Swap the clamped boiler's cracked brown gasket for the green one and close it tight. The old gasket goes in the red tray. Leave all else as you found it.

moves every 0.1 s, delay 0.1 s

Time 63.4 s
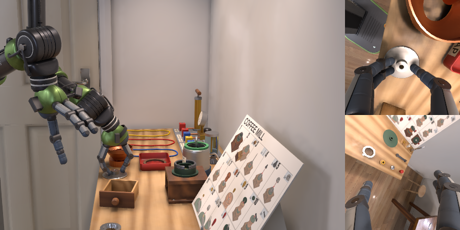C513 R445574499552577463553437443126t500425646i512574647m488574647e358544558 L452632621500600500594500534031t500524645i512476647m488476647e377543670

Lt500495500i500505500m500505500
Lt500495500i500505500m500505500
Lt500495500i500505500m500505500
Lt500497500i500505500m500505500
Lt500496499i500504499m500503499
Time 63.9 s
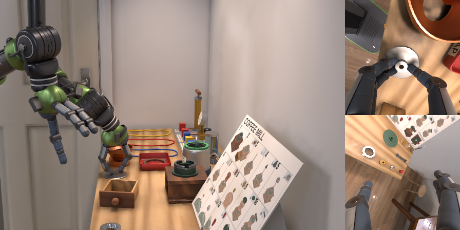C513 R445574499552577463553437443126t500425646i512574647m488574647e358544558 L452631621500600500594500534018t500518646i512482647m488483647e377543670

Lt500486494i500511496m500511496
Lt500477488i500518492m500517492
Lt500474486i500520491m500519491
Li500520491m500519491
Lt500476488m500519492
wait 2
L499491500
L499480500
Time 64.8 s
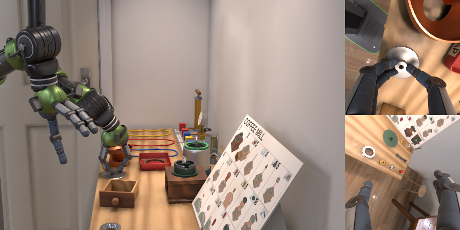C513 R445574499552577463553437443126t500425646i512574647m488574647e358544558 L452632621500600500594500534014t500515644i512484646m488485646e377543670

L499464500
L499452501
L499442501
L500436501
L505433501
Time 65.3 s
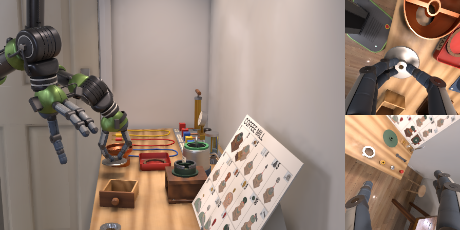C513 R445574499552577463553437443126t500425646i512574647m488574647e358544558 L452617621500600500594500534014t500515644i512484646m488485646e374543673

L513436501
L530453502500500500500
L548471503
L561487504
L567495505
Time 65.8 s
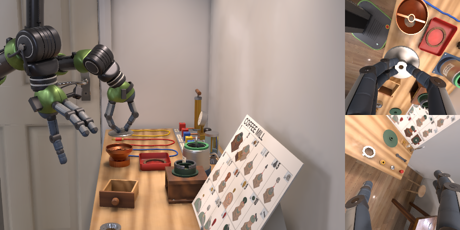C513 R445574499552577463553437443126t500425646i512574647m488574647e358544558 L460595622500600500594500534014t500515644i512484646m488485646e376543670

L568498505
L568499505
L567499505
L567499505
L567499505
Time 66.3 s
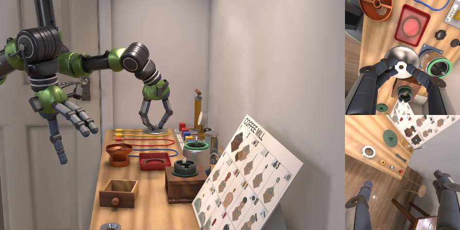C513 R445574499552577463553437443126t500425646i512574647m488574647e358544558 L489594624499600500594501534014t500515644i512484646m488485646e395543657

L566498504
L559499504
L549500504
L533505503
L519509502
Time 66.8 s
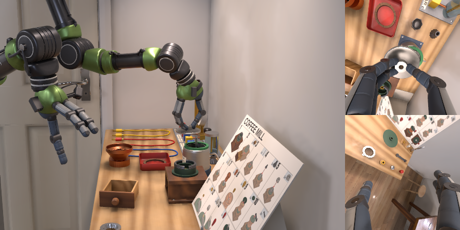C513 R445574499552577463553437443126t500425646i512574647m488574647e357544558 L515594626499600500594501534014t500515644i512484646m488485646e418537650

L508509501
hold
hold
hold
hold
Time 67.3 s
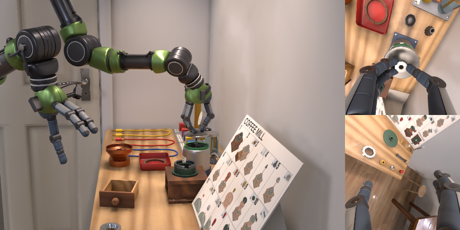C513 R445574499552577463553437443126t500425646i512574647m488574647e357544558 L520597626500600500594500534014t500515644i512484646m488485646e422535649

hold
L499501500
L498502500
L498504500
L499505501
L499506501
L500505501
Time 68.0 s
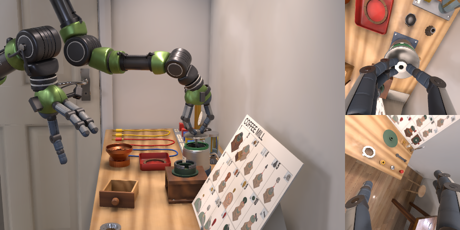C513 R445574499552577463553437443126t500425646i512574647m488574647e357544558 L520598626500600500594500534014t500515644i512484646m488485646e422535649

L499505500
L499505500
L499505500
L499505501
L499505501
